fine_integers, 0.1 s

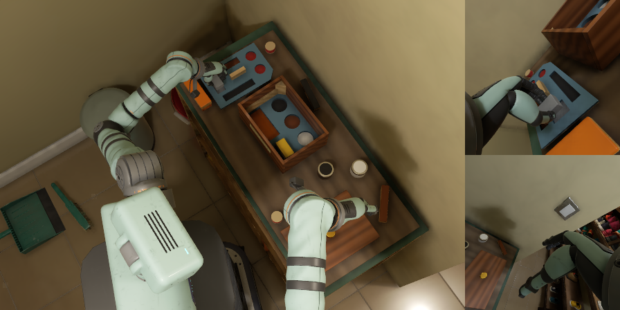R 476 -2 470, 0 0 -100, 100 0 0, 81, tips 13 -10 103, 18 89 104, 3 90 105. L 282 589 69, 0 0 -100, -95 -30 0, 23, tips 13 -21 104, 17 -57 105, 3 -56 105. Base. Camera 273 -203 1615, 0 33 -95, 97 -24 -8
47552,-176,46995,22252,22163,39,8060,1260,-1034,10330,1784,8898,10428,338,8962,10529,28179,58889,6933,25341,-18530,-34,2266,1314,-2131,10432,1727,-5668,10495,337,-5645,10528,0,0,0

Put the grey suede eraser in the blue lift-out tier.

47521,-151,46998,22252,22164,49,8060,1258,-1031,10331,1785,8896,10429,337,8960,10529,28214,58944,6613,25282,-18652,-93,775,1452,-3975,9884,1694,-4594,10201,362,-4895,10314,6,-3,-2
